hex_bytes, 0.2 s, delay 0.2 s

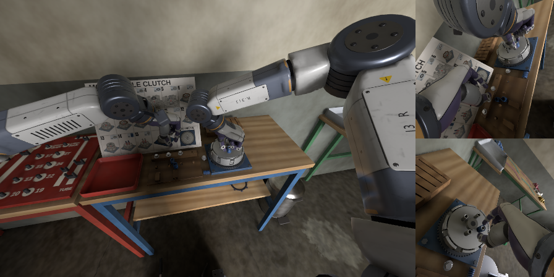R 83 384 391, 1 100 1, 98 -2 17, 12, tips 15 28 124, 15 66 125, 6 43 70, -10 41 62, -22 40 56. L -119 329 368, 0 100 0, -53 0 -85, 3, tips 15 -33 125, 16 -60 125, 7 -44 74, -10 -40 66, -22 -39 60. Base. Camera 1306, 0 65 76, 100 0 0

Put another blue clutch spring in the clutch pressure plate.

8018027AD800800800DF58008008008008008007FD80C813801800815800800800800800800800800800F67800800800800800800800800800800800800800800800800800800
